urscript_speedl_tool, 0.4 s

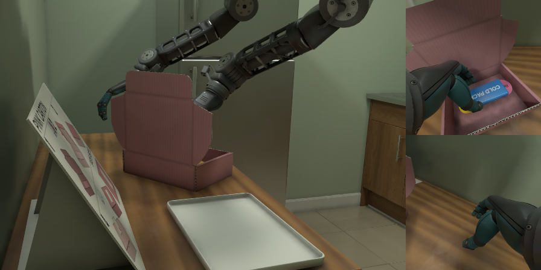R -269 253 1330, -2 95 -30, -94 -12 -31, 68, tips 15 5 124, 21 88 126, 4 89 125, -12 89 122. L -42 261 1094, -26 95 20, 58 -1 81, 55, tips 15 -12 124, 21 -82 126, 4 -82 126, -12 -80 122. Base. Camera 365, 0 23 97, 100 -2 0

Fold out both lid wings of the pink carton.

speedl(in_tool([0.125, 0.056, -0.021, 0.33, 0.44, -0.36]), a=5) # right
rq_move(161) # right
set_thumb([0.000, 0.031, 0.000]) # right
set_index([0.000, -0.031, 0.000]) # right
set_middle([0.000, -0.033, 0.000]) # right
set_ring([0.000, -0.033, 0.000]) # right
speedl(in_tool([-0.156, -0.001, -0.175, 0.01, 0.40, -0.01]), a=5) # left
rq_move(145) # left
set_thumb([0.000, -0.020, -0.002]) # left
set_index([0.000, 0.019, -0.002]) # left
set_middle([0.000, 0.014, -0.002]) # left
set_ring([0.000, 0.016, 0.001]) # left
set_base([0.000, 0.000, 0.000])
